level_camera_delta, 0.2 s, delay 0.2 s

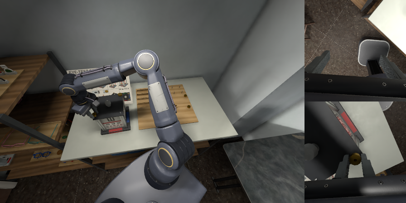R -323 544 336, 0 100 0, -34 0 -94, 25. L -547 428 36, 0 100 0, 74 0 67, 110. Base. Head -42 52. Camera 1602, 0 79 62, 100 0 0

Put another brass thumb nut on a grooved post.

R500509500500500500490 L500500500500500500500 B500500500
